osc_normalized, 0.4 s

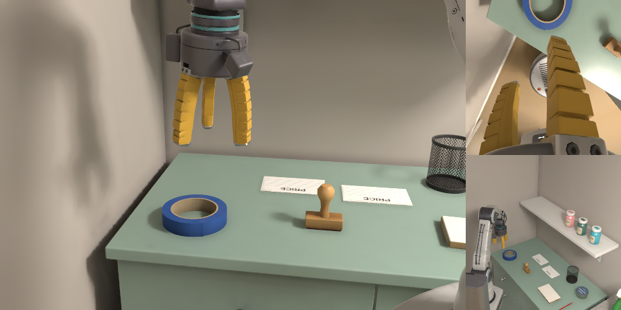R 509 16 188, 9 0 -100, 4 -100 0, 71. Camera -46 380 401, 76 -55 -34, -59 -81 0

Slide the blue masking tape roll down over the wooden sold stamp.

[0.256, -0.055, -0.537, -0.025, -0.132, 0.082, 0.07]
